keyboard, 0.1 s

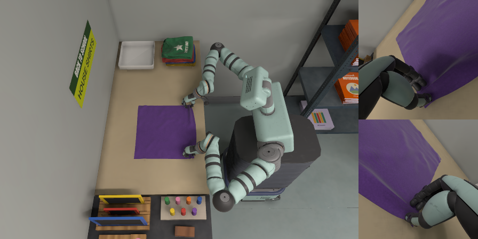R 38 1316 885, 0 100 0, -100 0 -1, 14, tips 12 24 105, 18 50 106, 4 51 105. L 40 1316 567, 0 100 0, 100 0 1, 14, tips 13 -23 105, 18 -49 106, 4 -51 105. Base. Camera 2129, -1 86 52, 100 1 0

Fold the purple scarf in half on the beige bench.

R> a1 x9 thumb 0 2 0 index 0 -2 0 middle 0 -1 0 L> a1 x9 thumb 0 -1 0 index 0 2 0 middle 0 1 0
